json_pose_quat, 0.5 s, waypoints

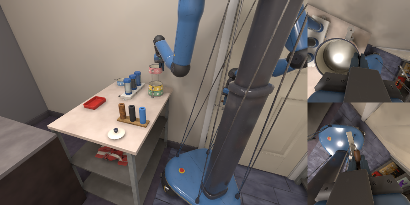R 146 -206 796, 0 0 -100, 26 -96 0, 14. L 489 161 996, 27 -22 -94, -48 -88 7, 8. Base. Camera -513 593 1333, 81 -29 -51, -34 -94 -1
{"right": {"position": [0.146, -0.206, 0.796], "rotation": [0.000, 0.991, 0.133, 0.000], "gripper": 0.014}, "left": {"position": [0.489, 0.161, 0.996], "rotation": [0.077, 0.955, -0.237, 0.158], "gripper": 0.008}, "base": [0.000, 0.000, 0.000]}

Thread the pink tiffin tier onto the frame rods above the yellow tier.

{"right": {"gripper": 0.000}, "left": {"position": [0.490, 0.162, 0.983], "rotation": [0.076, 0.955, -0.237, 0.159], "gripper": 0.000}}
